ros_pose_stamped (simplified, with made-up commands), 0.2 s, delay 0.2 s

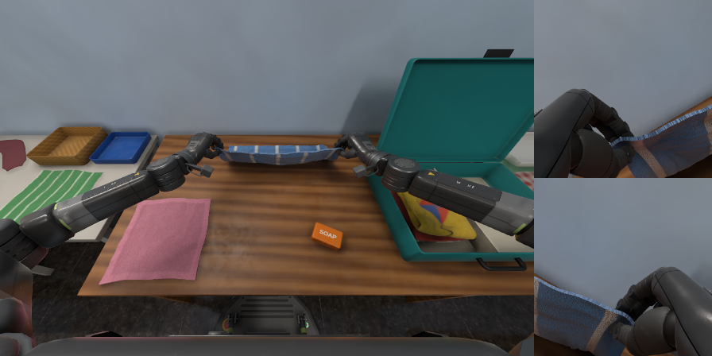R 577 -255 147, 54 31 -78, 80 11 60, 0, tips 16 43 123, 21 57 125, 4 55 125, -12 51 122, -28 52 109. L 578 171 148, 55 -31 -78, -79 11 -60, 0, tips 15 -42 123, 21 -56 125, 4 -54 124, -13 -51 122, -28 -53 109. Base. Head 0 48. Camera 102 0 587, 62 0 -78, 0 -100 0
right_pose: {position: {x: 0.5769, y: -0.2549, z: 0.1469}, orientation: {x: 0.592, y: 0.735, z: 0.307, w: 0.122}}
right_gripper: {position: 0.0000}
right_thumb: {thumb_x: 0.0161, thumb_y: 0.0426, thumb_z: 0.1232}
right_index: {index_x: 0.0213, index_y: 0.0571, index_z: 0.1255}
right_middle: {middle_x: 0.0036, middle_y: 0.0547, middle_z: 0.1249}
right_ring: {ring_x: -0.0125, ring_y: 0.0506, ring_z: 0.1218}
right_little: {little_x: -0.0281, little_y: 0.0523, little_z: 0.1093}
left_pose: {position: {x: 0.5777, y: 0.1707, z: 0.1482}, orientation: {x: -0.591, y: 0.735, z: -0.309, w: 0.122}}
left_gripper: {position: 0.0000}
left_thumb: {thumb_x: 0.0148, thumb_y: -0.0416, thumb_z: 0.1226}
left_index: {index_x: 0.0208, index_y: -0.0557, index_z: 0.1251}
left_middle: {middle_x: 0.0039, middle_y: -0.0544, middle_z: 0.1239}
left_ring: {ring_x: -0.0127, ring_y: -0.0514, ring_z: 0.1216}
left_little: {little_x: -0.0278, little_y: -0.0534, little_z: 0.1095}
base: {forward: 0.0000, left: 0.0000, turn_left: 0.000}
head: {pan: 0.001, tilt: 0.837}

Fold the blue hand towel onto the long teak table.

right_pose: {position: {x: 0.5447, y: -0.2546, z: 0.1202}, orientation: {x: 0.595, y: 0.737, z: 0.298, w: 0.121}}
right_thumb: {thumb_x: 0.0165, thumb_y: 0.0538, thumb_z: 0.1190}
right_index: {index_x: 0.0205, index_y: 0.0480, index_z: 0.1222}
right_middle: {middle_x: 0.0044, middle_y: 0.0515, middle_z: 0.1238}
right_ring: {ring_x: -0.0125, ring_y: 0.0505, ring_z: 0.1218}
right_little: {little_x: -0.0280, little_y: 0.0523, little_z: 0.1093}
left_pose: {position: {x: 0.5452, y: 0.1711, z: 0.1210}, orientation: {x: -0.597, y: 0.735, z: -0.297, w: 0.121}}
left_thumb: {thumb_x: 0.0162, thumb_y: -0.0516, thumb_z: 0.1186}
left_index: {index_x: 0.0206, index_y: -0.0479, index_z: 0.1222}
left_middle: {middle_x: 0.0041, middle_y: -0.0526, middle_z: 0.1232}
left_little: {little_x: -0.0277, little_y: -0.0533, little_z: 0.1095}
base: {forward: 0.0000, left: -0.0002, turn_left: 0.000}
